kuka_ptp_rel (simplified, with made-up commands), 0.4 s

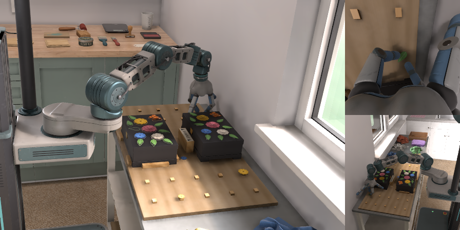R joints 23 -58 63 45 5 64 78, 687 245 56, 13 4 -99, 67 -74 6, 24, tips 0 -21 157, 124 0 138, 0 21 157, -124 0 138. Torso joints 535. Base. Camera 46 -1431 837, 26 87 -42, 96 -25 7

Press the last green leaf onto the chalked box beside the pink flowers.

PTP_REL {A1 0.77, A2 -0.89, A3 0.85, A4 0.94, A5 -0.10, A6 -2.27, A7 0.97}
GRIP(14.3)
SET_thumb({thumb_x 0.0, thumb_y 4.2, thumb_z -0.1})
SET_middle({middle_x 0.0, middle_y -5.1, middle_z 0.0})
